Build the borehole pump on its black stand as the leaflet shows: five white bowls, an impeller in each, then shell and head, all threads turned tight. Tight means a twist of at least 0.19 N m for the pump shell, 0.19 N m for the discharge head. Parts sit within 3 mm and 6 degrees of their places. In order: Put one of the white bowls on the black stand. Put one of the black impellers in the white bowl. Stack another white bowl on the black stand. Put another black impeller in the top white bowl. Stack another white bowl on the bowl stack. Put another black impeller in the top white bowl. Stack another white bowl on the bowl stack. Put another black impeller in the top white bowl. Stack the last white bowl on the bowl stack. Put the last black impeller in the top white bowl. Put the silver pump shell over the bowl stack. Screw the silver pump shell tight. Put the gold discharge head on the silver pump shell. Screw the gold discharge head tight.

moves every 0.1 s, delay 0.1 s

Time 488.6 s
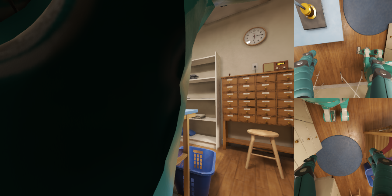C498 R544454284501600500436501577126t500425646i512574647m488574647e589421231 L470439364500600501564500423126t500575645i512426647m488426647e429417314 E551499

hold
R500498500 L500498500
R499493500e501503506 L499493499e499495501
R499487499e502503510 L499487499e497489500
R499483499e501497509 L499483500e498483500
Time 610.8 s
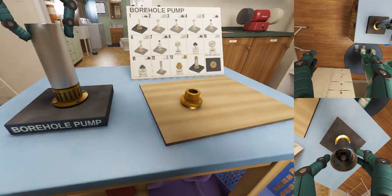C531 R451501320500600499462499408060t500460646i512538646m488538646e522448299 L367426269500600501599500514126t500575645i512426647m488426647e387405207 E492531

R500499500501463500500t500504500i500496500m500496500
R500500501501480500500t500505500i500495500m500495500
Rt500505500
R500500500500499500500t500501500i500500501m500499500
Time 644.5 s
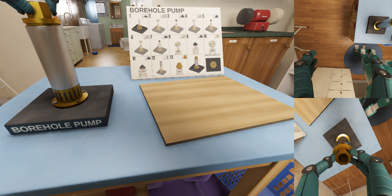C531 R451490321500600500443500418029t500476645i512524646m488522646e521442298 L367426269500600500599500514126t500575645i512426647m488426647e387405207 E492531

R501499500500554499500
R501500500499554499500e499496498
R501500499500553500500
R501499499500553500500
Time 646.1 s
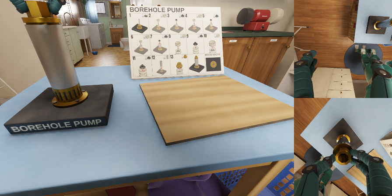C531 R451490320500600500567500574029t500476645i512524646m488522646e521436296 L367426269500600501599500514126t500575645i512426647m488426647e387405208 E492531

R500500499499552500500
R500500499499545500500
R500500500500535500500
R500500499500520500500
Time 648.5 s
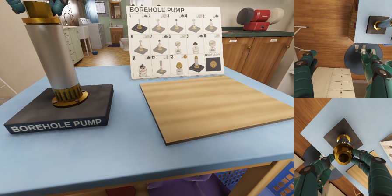C531 R451490320500600500527500596040t500471646i512528647m488528646e522437297 L367426269500600501599500514126t500575645i512426647m488426647e387405208 E492531

R501501501500443500500e500503501
R500501501500443500500
R500499501500442500500
R500500501500442500500
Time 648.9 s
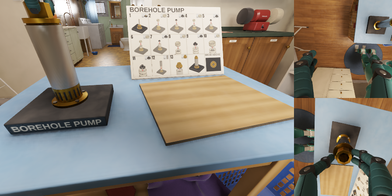C531 R451490320501600500443500582040t500471646i512528647m488528646e522439297 L367426269500600501599500514126t500575645i512426647m488426647e387405208 E492531

R499500501500443501500e500503501
R499500500501443500500
R500500500501443500500
R499500500500442500500e500501499
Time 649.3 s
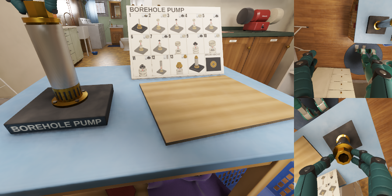C531 R451490320500600501400500508040t500471646i512528647m488528646e522441298 L367426269500600501599500514126t500575645i512426647m488426647e387405208 E492531

R499500501500442500500
R499500500501443500500
R499502500500443500500
R499499500500442500500e499502500
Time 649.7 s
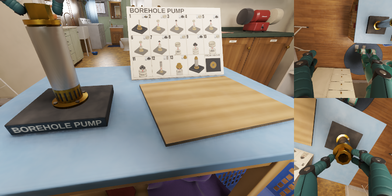C531 R451491320500600501430500429040t500471646i512528647m488528646e521443298 L367427269500600501599500514126t500575645i512426647m488426647e387405207 E492531

R500500500501442500500
R500500500501443500500
R499499499500443500500e499500499
R499500499500444500500
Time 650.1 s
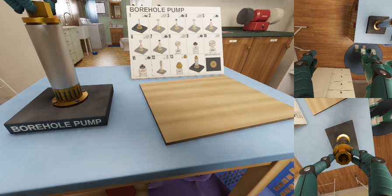C531 R450490320500600500522500402040t500471646i512528647m488528646e521443298 L367426269500600501599500514126t500575645i512426647m488426647e387405207 E492531

R500500499500452501500
R500501500500464500500t500504500i500495500m500496500
R500500500500480500500t500505500m500495500
R500500499500493500500t500505500i500495500
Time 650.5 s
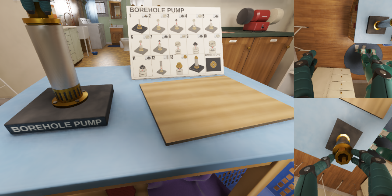C531 R450490320500600500568500427037t500472646i512527647m488527646e521444298 L367426269500600501599500514126t500575645i512426647m488426647e387405207 E492531

R500500500t500505500i500499500m500495500
Rt500504499i500497499m500498500
Rt500512496i500490497m500492498
Rt500519493i500484495m500487496
Rt500515495i500487496m500490497
R500499500500504500500t500515495i500486496m500490497
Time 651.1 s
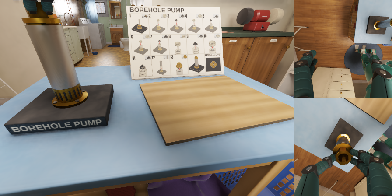C531 R450490320500600500570500429030t500476645i512524647m488522646e521444298 L367426269500600501599500514126t500575645i512426647m488426647e387405207 E492531

R500499500500522500500e501495499
R501500500500542500500
R501500501500552500500
R501499501500556500500
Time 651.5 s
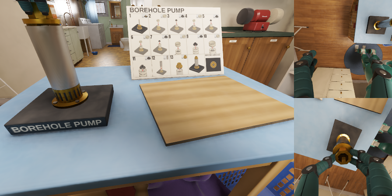C531 R450491320500600500534500406030t500476645i512524647m488521646e521444298 L367426269500600501599500514126t500575645i512426647m488426647e387405207 E492531

R501500500500558500500t500517494i500485496m500489497e501496500
R501500500499558500500t500516494i500486496m500490497
R501500500499557500500t500518493i500484495m500488496
R501500500499557500500t500520492i500482494m500486495e500497500
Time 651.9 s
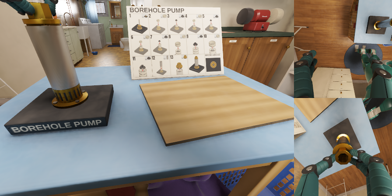C531 R451491321500600500449500414029t500476645i512524647m488521646e521443298 L367426269500600501599500514126t500575645i512426647m488426647e387405207 E492531

R502499499500557500500t500521492
R502499499500557500500
R501500499499558500500i500481494e500496499
R501500499499558500500
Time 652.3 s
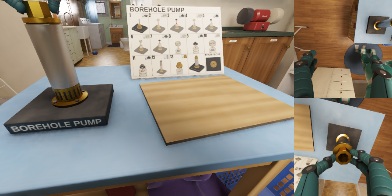C531 R451490321500600501401500484029t500477645i512524647m488521646e522441298 L367426269500600501599500514126t500575645i512426647m488426647e387405207 E492531

R501500498499557499500
R501499498499557500500e500496500
R500499498500558500500
R500499498500558500500e500495499
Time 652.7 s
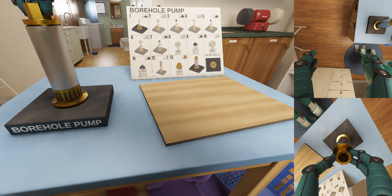C531 R451490320500600500425500566029t500477645i512524647m488521646e522439297 L367426269500600500599500514126t500575645i512426647m488426647e387405208 E492531

R500500498499557500500
R500500499499557500500e501494498
R500500499499558500500
R499499499500558500500
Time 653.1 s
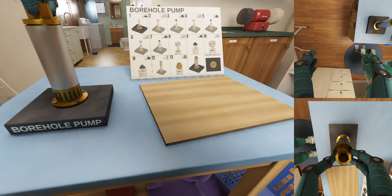C531 R451491320500600500514500599029t500477645i512524647m488521646e522437297 L367426269500600501599500514126t500575645i512426647m488426647e387405207 E492531

R499500499500558500500
R499500499499557500500e498495498
R499500500499557500500
R499500500499556500500e499493497
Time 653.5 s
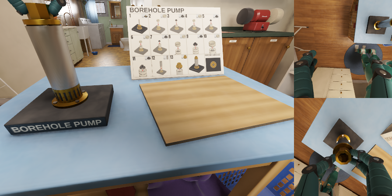C531 R451491320500600500585500553029t500477645i512524647m488521646e521436296 L367427269500600501599500514126t500575645i512426647m488426647e387405207 E492531

R500500500500548500500
R500500500500537500500
R500500500499521500500t500518493i500483495m500488496
Rt500514495i500486496m500491497
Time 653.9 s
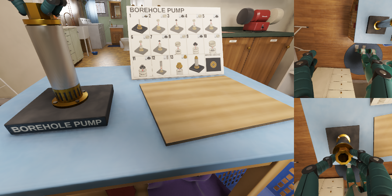C531 R451491320500600500600500502029t500477645i512524647m488521646e521434295 L367426269500600501599500514126t500575645i512426647m488426647e387405207 E492531

hold
Rt500516495i500485496m500490497
Rt500515495i500486496m500491497
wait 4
Rt500508498i500493498m500495499
Rt500501500i500499500m500499500
Rt500498500i500502500m500502500
Rt500497500i500503500m500503500
Rt500497500i500504500m500504500
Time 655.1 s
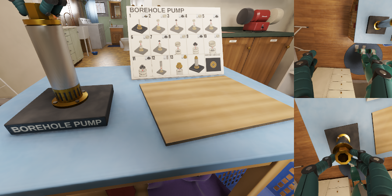C531 R451491320500600499600500500033t500474646i512526647m488522646e521434295 L367426269500600501599500514126t500575645i512426647m488426647e387405207 E492531

hold
R500500500m500503500
Rt500499500m500503500
R500500500501488500500t500499500
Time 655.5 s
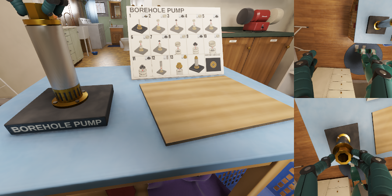C531 R451491320500600499600500500039t500472646i512529647m488527646e521434295 L367426269500600501599500514126t500575645i512426647m488426647e387405207 E492531

R501500500501467500500
R501500499500452500500t500499500e501504502
R501500500500446500500
R500500500500443500500
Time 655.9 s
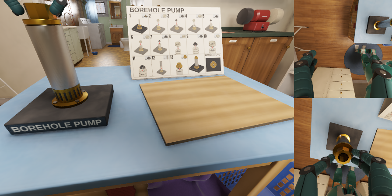C531 R451491320500600500580500560041t500471646i512529647m488528646e522436296 L367426269500600501599500514126t500575645i512426647m488426647e387405207 E492531

R501500500500443500500e502503501
R501500501500443501500
R501500501500443500500
R500501501501442500500
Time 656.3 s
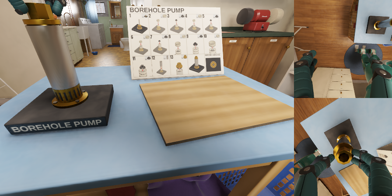C531 R451491320501600499505501600041t500471646i512529647m488528646e522438297 L367426269500600501599500514126t500575645i512426647m488426647e387405207 E492531

R499500500501442501500e501501501
R500500500500443500500
R500499501500443500500
R500501501500442500500
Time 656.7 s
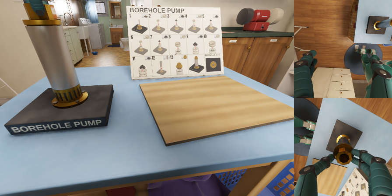C531 R451491320500600500426500567041t500471646i512529647m488528646e522440297 L367426269500600501599500514126t500575645i512426647m488426647e387405207 E492531

R500500501501442500500e500502501
R499500500501442500500
R499500500500443500500
R499499500500443500500e498503500
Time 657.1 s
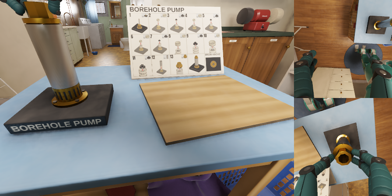C531 R451490320500600500401500486041t500471646i512529647m488528646e522441298 L367426269500600501599500514126t500575645i512426647m488426647e387405208 E492531

R500500501500442500500
R499500500501442500500e500501500
R499501500501443500500
R499500500500443500500
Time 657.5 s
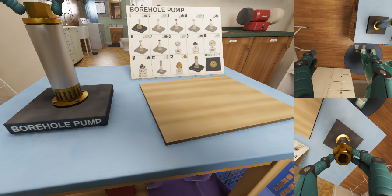C531 R451490320500600501448501415041t500471646i512529647m488528646e521442298 L367426269500600501599500514126t500575645i512426647m488426647e387405208 E492531

R499500499500443500500e500503500
R500500499500442500500
R500500500500442500500e501499499
R500500500500448501500
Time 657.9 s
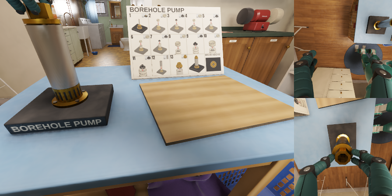C531 R450491320500600500542500409041t500471646i512529647m488528646e521444298 L367426269500600501599500514126t500575645i512426647m488426647e387405207 E492531

R500499500501457501500
R500501499501471500500t500505500i500495500m500496500
R500500500500488500500
Rt500505500i500495500m500496500
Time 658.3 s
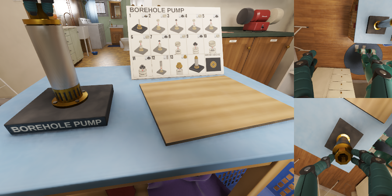C531 R450491320499600500570500429035t500473646i512526647m488526646e521444298 L367426269500600501599500514126t500575645i512426647m488426647e387405207 E492531

R500500500500500500500t500501500i500495500m500496500
Ri500499500m500496501
Rt500505499i500497499m500498500
Rt500513496i500491497m500493498
Rt500521492i500485495m500488495
R500500500500512500500t500523491i500483494m500486494
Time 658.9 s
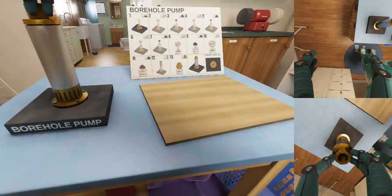C531 R450491320499600500570500429031t500475645i512524647m488522646e521444298 L367426269500600501599500514126t500575645i512426647m488426647e387405207 E492531

R500500500500533500500i500482494m500486495
R501500500500548500500t500519493i500484495m500488496e500496500
R501499500499554500500t500515495i500487497m500492498
R501499500499556500500t500518494i500486496m500490497
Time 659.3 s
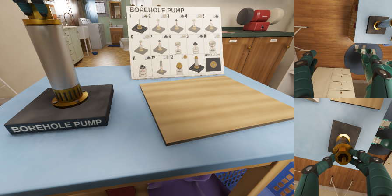C531 R450491320499600501524501403029t500476645i512524646m488521646e521444298 L367426269500600501599500514126t500575645i512426647m488426647e387405207 E492531

R501500500499557500500t500520493i500484496m500488497
R502500500499557499500t500522492i500482495m500486496e500496499
R502500499499557499500
R502500499500557500500i500482494m500486495
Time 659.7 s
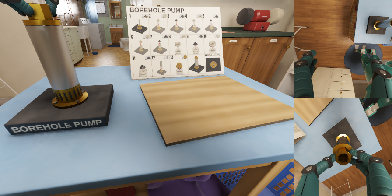C531 R451491321500600500442500419029t500477645i512524647m488521646e521442298 L367426269500600500599500514126t500575645i512426647m488426647e387405208 E492531

R502500499500556500500e502496500
R501500498499556500500
R501500498499557500500
R501500498499557500500e500496500
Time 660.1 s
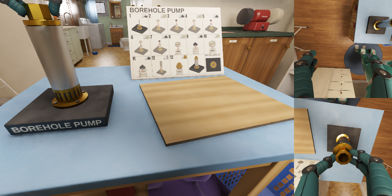C531 R451491321500600501400500492029t500477645i512524647m488521646e522442298 L367427269500600501599500514126t500575645i512426647m488426647e387405207 E492531

R501500498499557499500
R501500497499557499500
R500500497500556500500e502494499
R500500498500556500500
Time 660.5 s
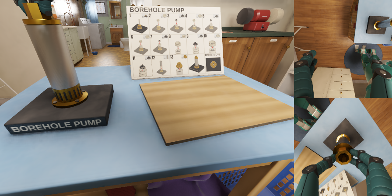C531 R451491320501600500430500571029t500477645i512524647m488521646e522439297 L367426269500600501599500514126t500575645i512426647m488426647e387405207 E492531

R500500498499557500500
R499500498499557500500
R499500498499557500500e499494498
R499500499499557500500
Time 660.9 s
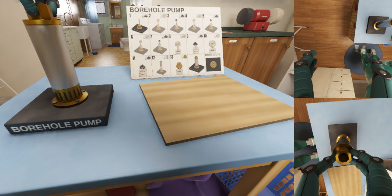C531 R451491320500600500519500598029t500477645i512524647m488521646e522438297 L367426269500600501599500514126t500575645i512426647m488426647e387405207 E492531

R499500499500557500500
R499500499500551500500e499496499
R500500500499541500500
R500500500499532500500t500518493i500483494m500488496
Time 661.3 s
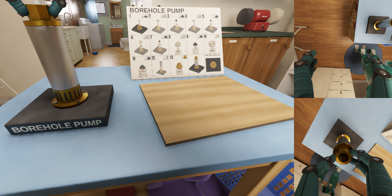C531 R451491320500600500577500563028t500477645i512524647m488521646e522436296 L367427269500600500599500514126t500575645i512426647m488426647e387405207 E492531

R500500500500526500500t500519493i500482494m500487496e499494498
R500500500500522500500t500520492i500481494m500486495
R500500501500519500500
R500500501500514500500m500487496
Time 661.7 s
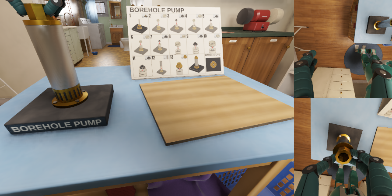C531 R451491319500600500595500531028t500477645i512524646m488520646e521435296 L367426269500600501599500514126t500575645i512426647m488426647e387405208 E492531

R500500501500507500500
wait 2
Rt500511496i500491497m500494498
Rt500501500i500499500m500499500
Rt500498500i500501500m500502500
Rt500497500i500503500m500503500
Rt500497500i500504500m500504500
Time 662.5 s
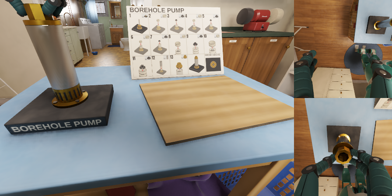C531 R451491319500600500598500522031t500475645i512525647m488521646e521434296 L367426269500600501599500514126t500575645i512426647m488426647e387405208 E492531

Rt500495500i500506500m500507500
Rt500495500i500504500
Ri500502500m500505501
Rt500499500
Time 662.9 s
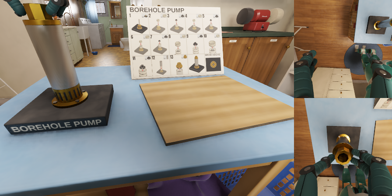C531 R451491320500600500598500522042t500470645i512530647m488528646e521434296 L367426269500600501599500514126t500575645i512426647m488426647e387405207 E492531

hold
R500495500t500492500i500508500m500509500
R500487500t500487500i500513500m500514500
R502475499500498500500
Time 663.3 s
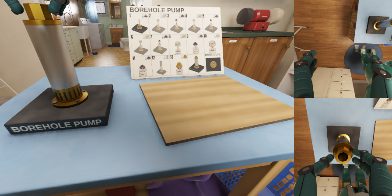C531 R451488320500600500598500522055t500463645i512535647m488535647e521433295 L367426269500600501599500514126t500575645i512426647m488426647e387405207 E492531

R508462498500495500500m500508500
R520461494500490500500
R537470489500482500500
R548481486500477500500e555481512
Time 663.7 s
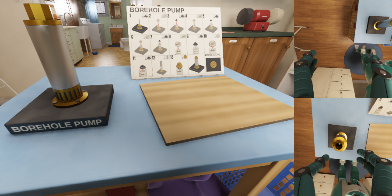C531 R460473317500600500593500538069t500456645i512543647m488543647e531425296 L367426269500600501599500514126t500575645i512426647m488426647e387405208 E492531

R550489485500476500500
R542494487499476500500
R529497491499478499500
R516499495499485499500
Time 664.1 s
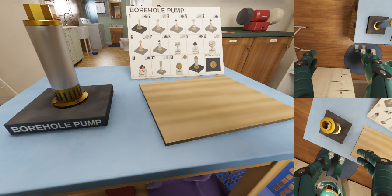C531 R479470311500600500572500570069t500456645i512543647m488543647e551422300 L367426269500600501599500514126t500575645i512426647m488426647e387405207 E492531

R506500498
hold
R500500500500500500500
hold
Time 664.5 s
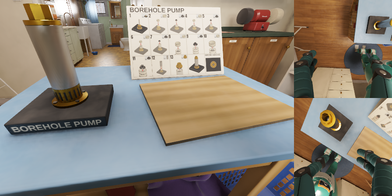C531 R480470311500600500570500572069t500456645i512543647m488543647e553422300 L367426269500600501599500514126t500575645i512426647m488426647e387405207 E492531

hold
hold
hold
hold
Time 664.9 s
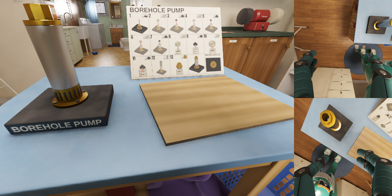C531 R480470311500600500570500571069t500456645i512543647m488543647e553422300 L367426269500600501599500514126t500575645i512426647m488426647e387405207 E492531

hold
hold
hold
hold
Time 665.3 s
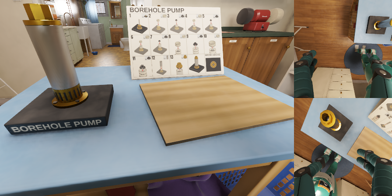C531 R480470311500600500570500571069t500456645i512543647m488543647e553422300 L367426269500600501599500514126t500575645i512426647m488426647e387405207 E492531

done
